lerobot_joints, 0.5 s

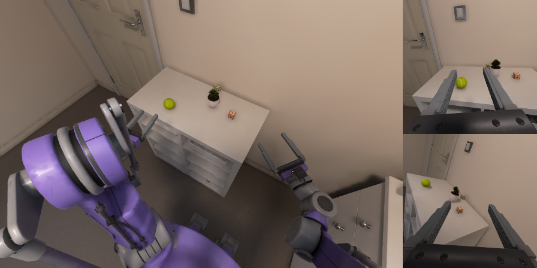R joints 5 7 148 92 54 65, 417 -22 998, 65 76 -7, 74 -60 31, 80. L joints 69 8 162 95 59 91, 272 447 997, 98 18 -7, 18 -98 4, 56. Torso joints 277. Camera 17 36 1539, 45 28 -85, 53 -85 0
{"right_j1.pos": 4.7, "right_j2.pos": 7.4, "right_j3.pos": 148.0, "right_j4.pos": 91.8, "right_j5.pos": 53.9, "right_j6.pos": 64.7, "right_grip.pos": 100, "left_j1.pos": 68.6, "left_j2.pos": 8.5, "left_j3.pos": 162.5, "left_j4.pos": 94.9, "left_j5.pos": 58.6, "left_j6.pos": 91.0, "left_grip.pos": 70, "t1.pos": 276.8}

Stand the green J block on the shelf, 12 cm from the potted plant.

{"right_j1.pos": 4.7, "right_j2.pos": 7.4, "right_j3.pos": 148.0, "right_j4.pos": 91.8, "right_j5.pos": 53.9, "right_j6.pos": 64.7, "right_grip.pos": 100, "left_j1.pos": 54.3, "left_j2.pos": 13.7, "left_j3.pos": 153.4, "left_j4.pos": 86.1, "left_j5.pos": 51.5, "left_j6.pos": 92.0, "left_grip.pos": 60, "t1.pos": 276.8}
